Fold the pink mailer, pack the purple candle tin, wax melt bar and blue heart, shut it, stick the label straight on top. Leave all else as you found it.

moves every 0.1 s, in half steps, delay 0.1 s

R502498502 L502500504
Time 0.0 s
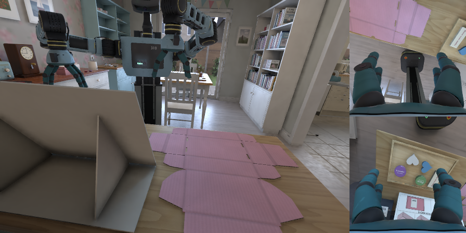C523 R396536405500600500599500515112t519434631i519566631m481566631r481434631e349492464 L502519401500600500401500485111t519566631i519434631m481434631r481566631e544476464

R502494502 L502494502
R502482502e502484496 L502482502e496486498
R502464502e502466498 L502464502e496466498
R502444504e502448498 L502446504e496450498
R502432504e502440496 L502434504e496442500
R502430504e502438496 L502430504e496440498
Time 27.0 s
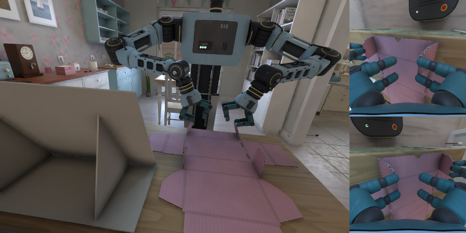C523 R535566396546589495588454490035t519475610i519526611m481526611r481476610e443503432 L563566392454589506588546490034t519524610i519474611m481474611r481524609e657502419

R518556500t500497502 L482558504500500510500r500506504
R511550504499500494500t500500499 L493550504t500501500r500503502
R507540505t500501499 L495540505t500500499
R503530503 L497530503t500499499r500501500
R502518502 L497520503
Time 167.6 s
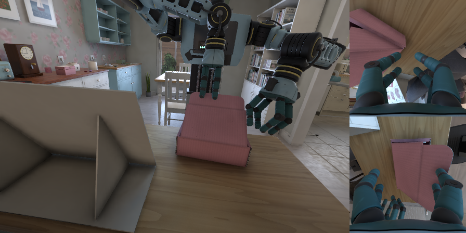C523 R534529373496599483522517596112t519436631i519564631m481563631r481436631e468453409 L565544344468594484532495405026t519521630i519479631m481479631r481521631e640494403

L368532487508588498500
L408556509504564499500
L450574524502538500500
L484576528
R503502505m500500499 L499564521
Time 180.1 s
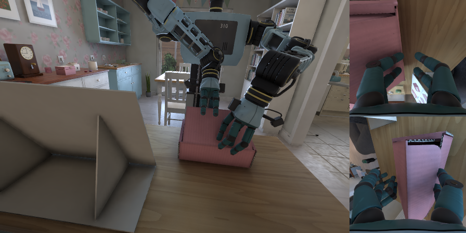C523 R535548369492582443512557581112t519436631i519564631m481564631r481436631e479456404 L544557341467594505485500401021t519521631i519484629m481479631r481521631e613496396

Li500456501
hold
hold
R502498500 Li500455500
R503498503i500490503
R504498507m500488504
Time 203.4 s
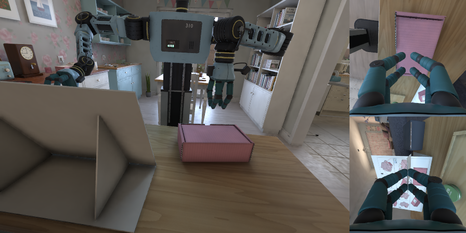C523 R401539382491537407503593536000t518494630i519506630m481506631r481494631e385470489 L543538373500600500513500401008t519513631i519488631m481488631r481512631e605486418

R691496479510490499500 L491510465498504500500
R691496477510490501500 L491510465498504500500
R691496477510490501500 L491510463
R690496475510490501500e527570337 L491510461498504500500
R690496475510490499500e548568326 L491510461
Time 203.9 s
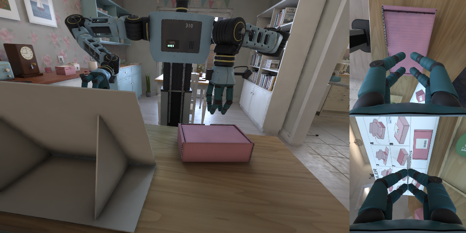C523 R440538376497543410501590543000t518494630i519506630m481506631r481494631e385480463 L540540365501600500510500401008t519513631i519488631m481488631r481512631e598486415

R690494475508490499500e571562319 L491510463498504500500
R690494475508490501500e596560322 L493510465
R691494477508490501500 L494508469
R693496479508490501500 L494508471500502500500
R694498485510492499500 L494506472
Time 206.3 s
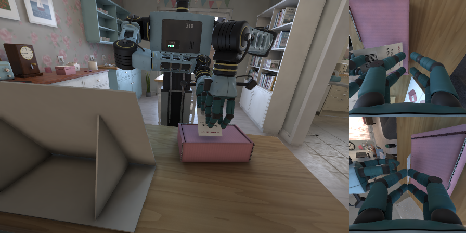C523 R535543372505558419496582558000t518494630i519506630m481506631r481494631e457504412 L537545350500600500506500400008t519513631i519488631m481488631r481512631e585487410

hold
R502520500500500498500 L499504504
R504538499 L499510508
R504550503 L499514510
R503548508 L499516510
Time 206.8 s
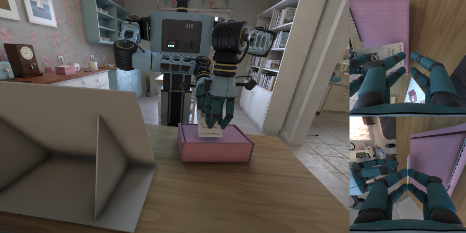C523 R536545371505558419497582558000t518494630i519506630m481506631r481494631e457505412 L537545350500600500506500400008t519513631i519488631m481488631r481512631e584487410

R500540514 L499514510
R498534516 L499514510
R498528518 L499512510
R498526518 L499516510
R498518514 L499530522
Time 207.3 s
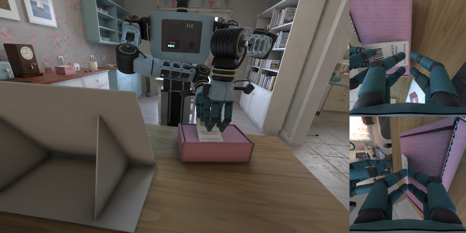C523 R536553374505558418497582558000t518494630i519506630m481506631r481494631e458509414 L537548352500600500506500400008t519513631i519488631m481488631r481512631e586489411

L496546535
L497552537
L496550529
L498542518
L500534512
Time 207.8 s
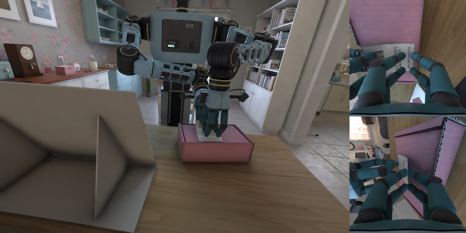C523 R536555375505558418497582558000t518494630i519506630m481506631r481494631e458509415 L536556356500600500506500400008t519513631i519488631m481488631r481512631e588492412

hold
hold
hold
L499514504502500500500
hold
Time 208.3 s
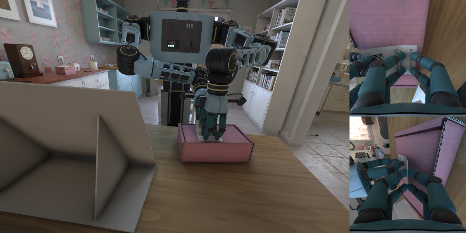C523 R536555375505558418497582558000t518494631i519506630m481506631r481494631e458509415 L536558357500600499506499400008t519512631i519488631m481488631r481512631e588494413

Lr500501501
Rt500505498i500493497m500491495r500510495 Lt500501501
Rt500502499i500498499m500497498r500503498
Rt500499500i500501500m500501500r500499500
Rt500497500i500503500m500503500r500496500
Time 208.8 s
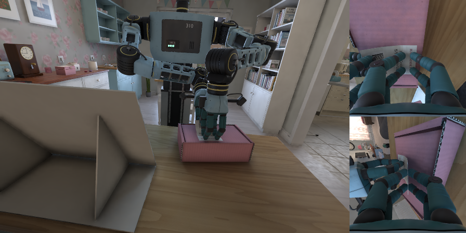C523 R536555375505558418497582558000t518493631i519507631m481507631r481493631e458509415 L536558357500600499506499400008t519512631i519488631m481488631r481512631e588494413

Rt500495500i500505500m500505500r500495500 Lm500499500
Rt500490500i500510500m500511500r500490500
Rt500492500i500508500m500511500r500492500
Rm500510499 Lt500502502r500502502
hold
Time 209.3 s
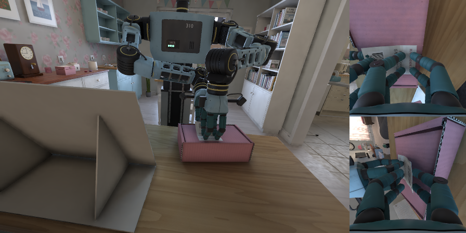C523 R536555375505558418497582558016t518484631i519516631m481517631r481484631e458509415 L536558357500600499506499400007t519512630i519488631m481487631r481512630e588494413

hold
Rm500502500
R501498508m500500501
R500498514 Lt500503501
R500500518m500498500 Lr500503501
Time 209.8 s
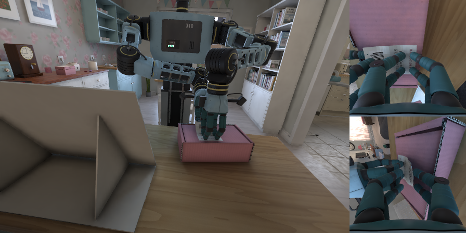C523 R536555375505557418497582557018t518483631i519517631m481521631r481483631e458509415 L536558357500600499506499400007t519512631i519488631m481487631r481512631e588494413

R499500524
R498498534500498498500m500498499 Lr500504502
R498494547 Lt499504502
R495482555m500498500 Lt499504502
R496470559 Lt499504502r500504502
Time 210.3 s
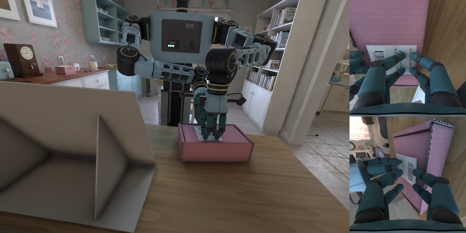C523 R536555381506557418497582557018t518483631i519517631m481518631r481483631e458510415 L536558357500600499506499400008t519512631i519488631m481487631r481512631e588494413

R495456557
R496450549
R498458533
Lr500504502
hold
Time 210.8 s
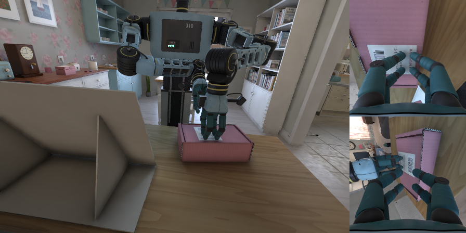C523 R535547390507557418497582557018t518483631i519517631m481517631r481483631e458510415 L536558357500600499506499400008t519512631i519488631m481487631r481512631e588494413

hold
Lr500505502
Lt499505502
hold
hold
hold
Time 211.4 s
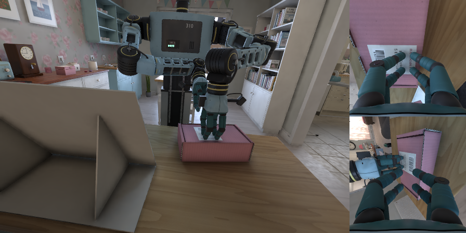C523 R535546390506557418497582557018t518483631i519517631m481517631r481483631e458510415 L536558357500600499506499400008t519512631i519488631m481487631r481512631e588494413

R500502498
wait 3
R487496496504500501500 L500504502e498492496
R475494491506500501500 L500492502r500506502e502488498
R460490487510500501500 L500480502
R450486484510500501500 L499470506
R439482484512500500500 L498470529t500501500r500499500
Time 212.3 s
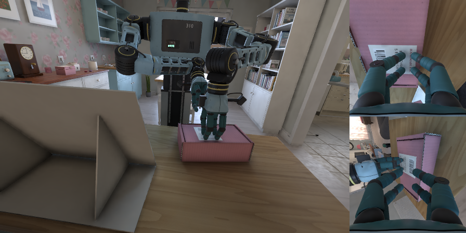C523 R532546389506559420497580559018t518483631i519517631m481517631r481483631e455509415 L536558357500600500506500400011t518515632i519488631m481487631r481516632e588493413

R431480483514500502500 L495478557t501497498r500496498
R425480480516502502500 L496496577t501496498
R421480478518502502500 L495510583
R418480476518502502500 L496522565
R418480474518500502500 L498530545r500499500
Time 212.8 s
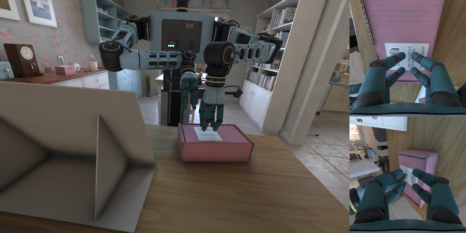C523 R518543385505568427496573568018t518483631i519517631m481517631r481483631e438505414 L536555368500600499506499400009t519513631i519488631m481487631r481513631e596493415

R418478474518500502500 L499532522
R420480476519500504500 L499528510
R424480478519500504500 L499520506
R431482479516500502500
R437484480514502502500
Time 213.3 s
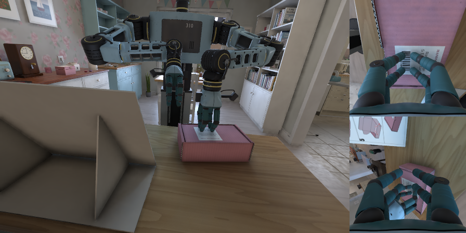C523 R503539380504577436495564576018t518483631i519517631m481517631r481483631e423499417 L536559371500600499506499400008t519512631i519488631m481487631r481512631e597495416

R445486483512502500500 L499510504t500500501
R454488486510502503500 L499494504t500499500i500503499m500504499r500497499
R462490489508500501500 L499478504t500495498i500508497m500509497r500492497
R475494493506500501500 L499476504t500492497i500513495m500513495r500487495
R486494498 Lt500501501i500497501m500497501r500503501
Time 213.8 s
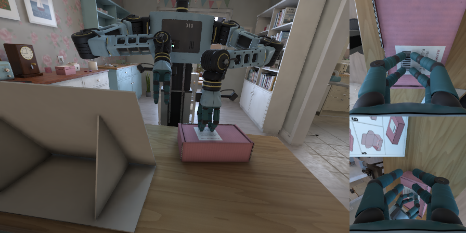C523 R494537377504581442495558581018t518483631i519517631m481517631r481483631e416496420 L535558371500600500506500400001t519510630i519492629m481492629r481508629e597494416

L501488504t500504502
hold
hold
Lr500501501
hold
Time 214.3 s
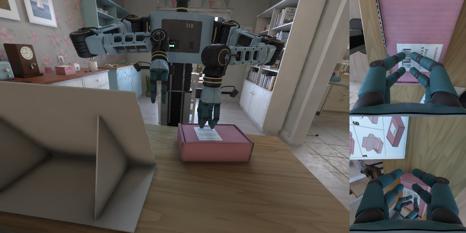C523 R492536377503582443495557582018t518483631i519517631m481517631r481483631e415496420 L535556372500600500506500400007t519512631i519488631m481488631r481512631e597494416

hold
R501500504
hold
R501500504
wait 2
Rt500487500i500513500m500513500r500487500 L506468503t500512500i500488500m500488500r500512500
Rt500479500i500521500m500521500r500479500 L519438504t500524500i500476500m500476500r500524500
Rt500482500 L561424504t500523500i500476500m500477500r500523500
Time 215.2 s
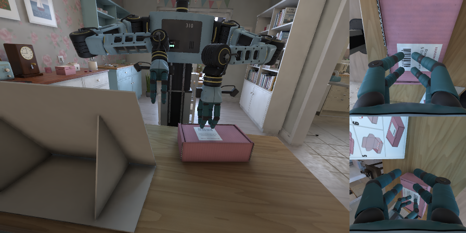C523 R492536377503582443495557582031t518476631i519523631m481523631r481477631e415496420 L536554372500600500506500400020t519519631i519482631m481482631r481518632e597493416

Ri500511500 L608428508i500484500
L648442509e602464555
L669448512e608460569
L675454512
L669458512m500499500
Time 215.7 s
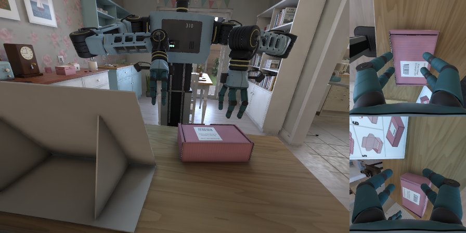C523 R493536377504582443495557582059t518462631i519537631m481537631r481462631e415496420 L557542373500600499506499400058t519538631i519463631m481463631r481537631e612487423

L647464511
L620470511
L580480508
hold
hold
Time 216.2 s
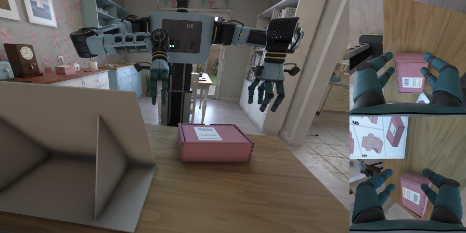C523 R493536377503582443495557582059t518462631i519537631m481537631r481462631e415496420 L582536374499600500506500400059t519538631i519462631m481462631r481537631e626482437

hold
hold
hold
hold
hold
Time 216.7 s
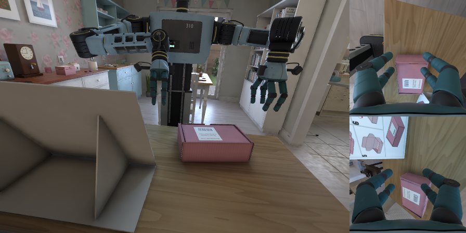C523 R493536377503582443495557582059t518462631i519537631m481537631r481462631e415496420 L583536374500600500506500400059t519538631i519462631m481462631r481537631e627482437

hold
hold
hold
hold
hold
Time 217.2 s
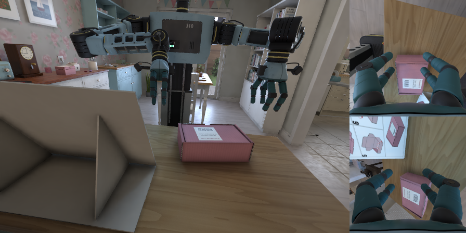C523 R493536377503582443495557582059t518462631i519537631m481537631r481462631e415496420 L583536374500600500506500400059t519538631i519462631m481462631r481537631e627482437

done
